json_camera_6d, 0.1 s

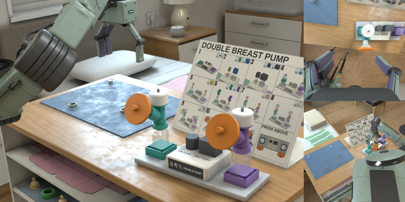R -77 -114 1225, 6 93 36, 76 19 -62, 111. Base. Camera 634, -5 -93 -35
{"arm": {"position": [-0.077, -0.114, 1.225], "rotation": [0.643, -0.307, 0.701, 0.764, 0.191, -0.617], "gripper": 0.111}, "base": [0.000, 0.000, 0.000]}

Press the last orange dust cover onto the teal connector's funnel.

{"done": true}
